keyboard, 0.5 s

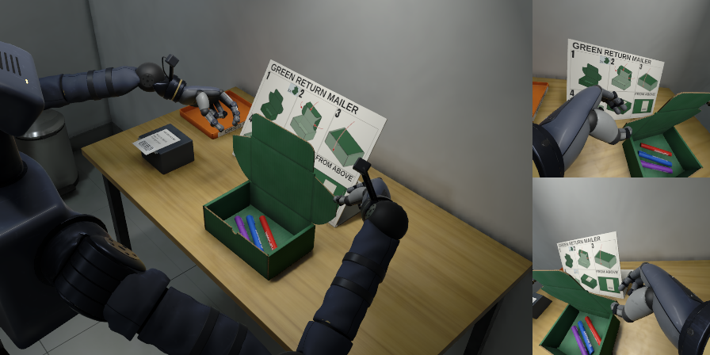R 172 744 899, -56 58 59, 73 0 69, 15, tips 15 26 124, 15 68 125, 6 44 74, -10 40 66, -21 39 60. L -94 744 1181, 56 57 -60, -73 0 -68, 33, tips 15 -23 125, 24 -70 126, 6 -71 126, -10 -40 66, -21 -39 60. Base. Camera 963, 0 61 79, 100 -1 0

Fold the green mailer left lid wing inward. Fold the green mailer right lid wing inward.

R> f10 w4 x3 thumb 0 4 -1 index 0 -3 -1 L> d9 f9 s6 x7 thumb 0 -2 -1 index 0 4 0 middle 0 4 0 ring 0 0 1 little 0 0 -1
